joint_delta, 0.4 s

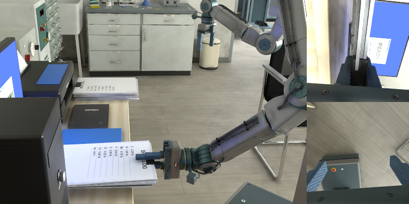R joints 25 0 89 0 -115 0, 599 -239 181, 0 0 -100, 0 -100 0, 110. L joints -36 32 78 83 55 61, 261 654 53, 71 70 -2, 1 1 100, 18. Torso joints 881. Camera -312 1298 630, 58 -71 -41, -77 -64 3

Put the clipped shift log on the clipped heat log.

R500501500501500500500 L498490513479510495483
